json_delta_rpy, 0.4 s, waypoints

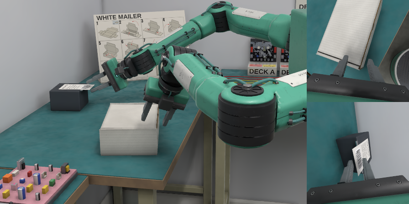R 785 -424 81, 90 -12 -43, 42 -5 90, 24. L 557 48 101, 33 -44 -84, -94 -12 -30, 50. Base. Camera 549 1372 524, 1 -96 -27, -100 0 -2

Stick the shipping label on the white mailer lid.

{"right": {"position": {"x": -0.6, "y": 0.2, "z": 0.2}, "rotation": {"roll": -0.1, "pitch": -0.1, "yaw": 0.0}, "grip": 0.04}, "left": {"position": {"x": -0.1, "y": -0.1, "z": 0.1}}, "base": {"forward": -0.4, "left": 0.0, "turn_left": 0.0}}
